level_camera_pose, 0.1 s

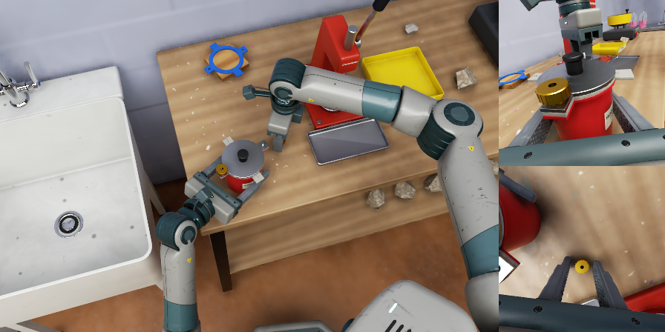R 87 1040 590, 0 100 0, 29 0 96, 42. L 5 1013 504, 61 25 75, 78 0 -63, 89. Base. Camera 1055, 1 90 44, 100 -1 0
R522760397500600500529500596042 L501753376561525575578500437089 B500500500

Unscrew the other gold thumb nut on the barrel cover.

R522756398500600500531500595042 L501753376561526575578500437079
